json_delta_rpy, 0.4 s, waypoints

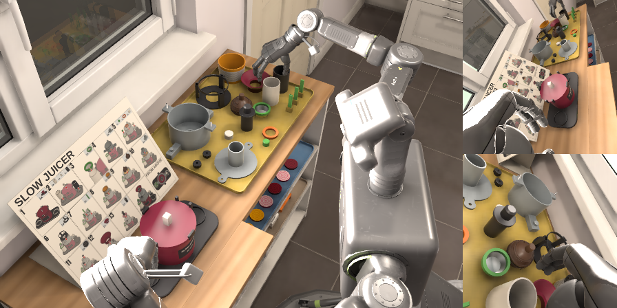R 293 -647 922, 6 -12 -99, 93 38 1, 74, tips 15 3 125, 24 91 126, 6 92 125, -10 40 66, -21 39 60. L 460 259 1154, 0 0 -100, -20 98 0, 30, tips 15 -25 124, 24 -69 125, 6 -69 125, -10 -40 66, -21 -39 60. Base. Camera 261 667 1957, 8 -67 -74, -99 -13 0

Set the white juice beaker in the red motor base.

{"right": {"position": {"x": 0.2, "y": -0.7, "z": -39.6}, "rotation": {"roll": -0.2, "pitch": 0.0, "yaw": -0.1}, "thumb": {"thumb_x": 0.2, "thumb_y": 0.0, "thumb_z": 0.0}, "index": {"index_x": 0.0, "index_y": -0.4, "index_z": 0.0}, "middle": {"middle_x": 0.0, "middle_y": 0.2, "middle_z": 0.0}, "ring": {"ring_x": 0.0, "ring_y": 0.1, "ring_z": 0.0}, "little": {"little_x": 0.2, "little_y": 0.5, "little_z": -0.4}}, "left": {"position": {"x": 0.1, "y": 0.2, "z": -0.3}, "thumb": {"thumb_x": 0.1, "thumb_y": 0.0, "thumb_z": 0.2}, "index": {"index_x": 0.0, "index_y": -0.1, "index_z": 0.0}, "middle": {"middle_x": 0.7, "middle_y": -0.5, "middle_z": 0.1}, "ring": {"ring_x": 0.0, "ring_y": 0.0, "ring_z": 0.5}, "little": {"little_x": 0.5, "little_y": -0.2, "little_z": 0.2}}, "base": {"forward": 0.1, "left": 0.0, "turn_left": 0.0}}
